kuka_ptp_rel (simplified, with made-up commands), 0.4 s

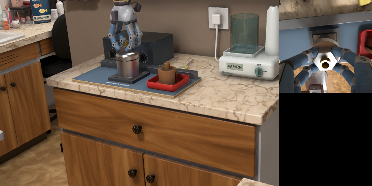R joints 27 33 83 0 64 67, 842 -280 128, 0 0 -100, -7 -100 0, 24, tips 19 -20 145, 18 20 145, -18 20 145, -18 -20 146. Torso joints 389. Camera -345 -1205 517, 75 56 -35, 57 -82 -8

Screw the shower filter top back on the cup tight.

PTP_REL {A1 -0.13, A2 0.04, A3 0.13, A4 -0.42, A5 -0.17, A6 47.95}
GRIP(9.1)
